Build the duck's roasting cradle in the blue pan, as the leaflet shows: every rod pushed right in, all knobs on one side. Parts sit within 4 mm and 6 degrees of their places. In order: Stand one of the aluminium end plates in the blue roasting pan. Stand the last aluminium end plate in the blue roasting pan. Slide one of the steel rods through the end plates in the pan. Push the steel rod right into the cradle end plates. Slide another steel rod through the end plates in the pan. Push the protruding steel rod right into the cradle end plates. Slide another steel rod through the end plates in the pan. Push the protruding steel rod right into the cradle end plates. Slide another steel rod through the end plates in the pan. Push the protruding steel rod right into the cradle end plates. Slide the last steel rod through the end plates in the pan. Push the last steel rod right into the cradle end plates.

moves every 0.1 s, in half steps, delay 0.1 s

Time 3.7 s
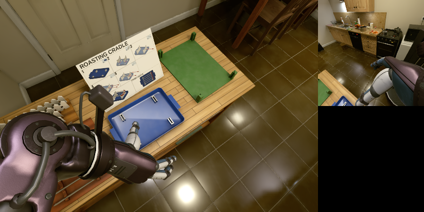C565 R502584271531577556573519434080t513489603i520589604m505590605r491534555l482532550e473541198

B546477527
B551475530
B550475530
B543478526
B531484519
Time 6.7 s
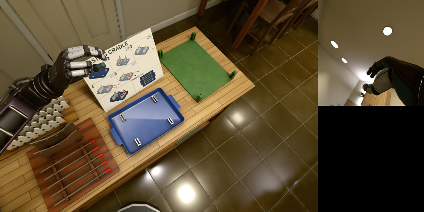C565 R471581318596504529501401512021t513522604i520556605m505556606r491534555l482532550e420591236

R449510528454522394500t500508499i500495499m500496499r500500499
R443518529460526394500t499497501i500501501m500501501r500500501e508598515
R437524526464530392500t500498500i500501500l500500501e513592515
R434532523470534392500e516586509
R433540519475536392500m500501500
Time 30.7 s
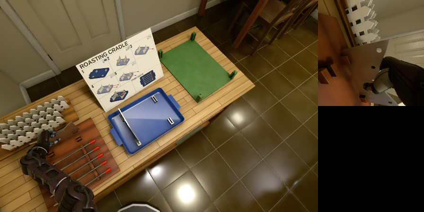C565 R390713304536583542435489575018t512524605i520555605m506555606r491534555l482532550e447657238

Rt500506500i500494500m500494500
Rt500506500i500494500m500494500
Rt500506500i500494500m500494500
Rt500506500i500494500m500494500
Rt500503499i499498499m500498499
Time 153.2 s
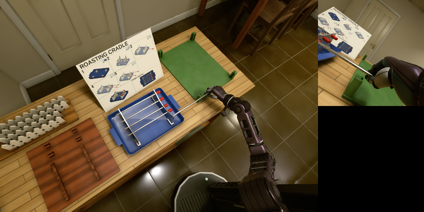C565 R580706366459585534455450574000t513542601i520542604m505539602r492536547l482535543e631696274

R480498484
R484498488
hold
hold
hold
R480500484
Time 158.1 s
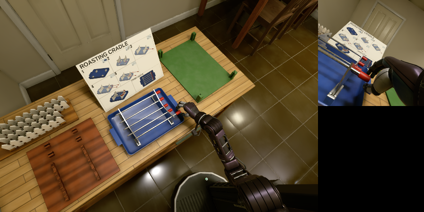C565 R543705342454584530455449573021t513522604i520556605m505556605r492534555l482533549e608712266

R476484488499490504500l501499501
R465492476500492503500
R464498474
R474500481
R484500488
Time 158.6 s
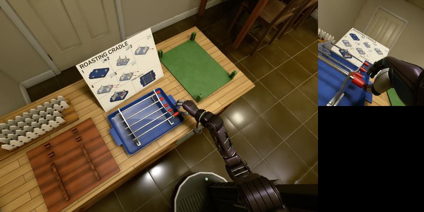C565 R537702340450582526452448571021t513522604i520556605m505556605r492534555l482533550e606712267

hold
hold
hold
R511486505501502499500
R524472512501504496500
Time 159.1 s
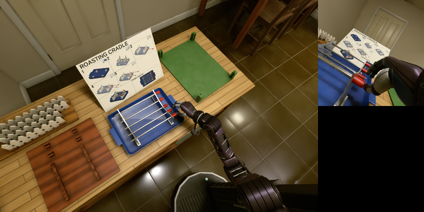C565 R536702339450582526452448571021t513522604i520556605m505556605r492534555l482533550e606712267

R521460506507508487500
R510456495511512480500
R497458486513514477500
R491462483515516478500
R491472483511512483500
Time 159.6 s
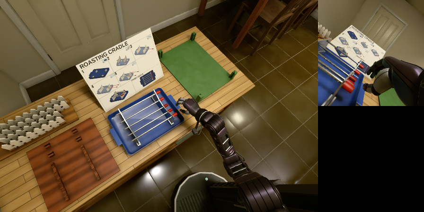C565 R539692339465586537451449571021t513522604i520556605m505556605r492534555l482533550e603711272

R494480486508510486500e492494520
R497490492
hold
hold
hold
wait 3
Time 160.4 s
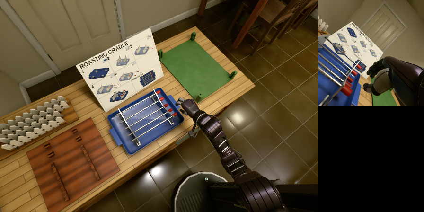C565 R539690338472587542451450571021t513522604i520556605m505556605r492534555l482533550e602710275

hold
R514488508t500494500i500507500m500507500e525486518
R530474520t500484500i500516500m500516500e552466535
R551460534t500485500e585440553
R561452541e601422553
R564450540e588426541
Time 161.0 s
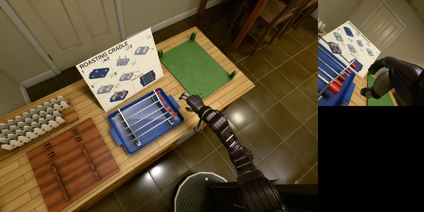C565 R545685343472587542451450572049t513509604i520570605m505570605r492534555l482533550e611704280

R561452538e563442526
R548460531
R536470523
R519482512
hold
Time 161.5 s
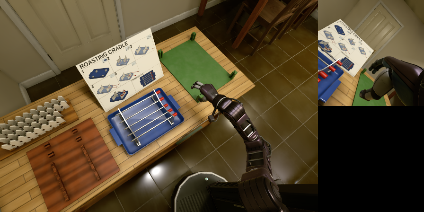C565 R558675351472587541451450572053t513506604i520572605m505572605r492534555l482533550e626690287

hold
R500500497
hold
hold
hold
hold
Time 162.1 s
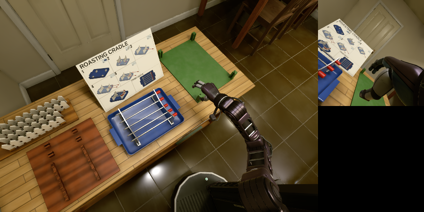C565 R558675351472587542451450571053t513506604i520572605m505572605r492534555l482533550e626690287

hold
R497500497
hold
hold
hold
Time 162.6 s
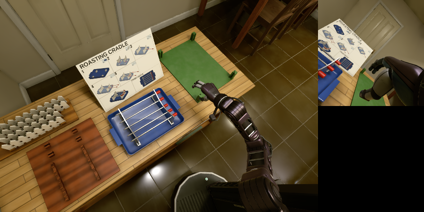C565 R558675351472587542451450572053t513506604i520572605m505572605r492534555l482533550e626690287

hold
hold
hold
hold
hold
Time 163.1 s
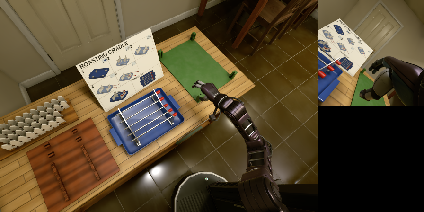C565 R558675351472587542451450572053t513506604i520572605m505572605r492534555l482533550e626690287

done
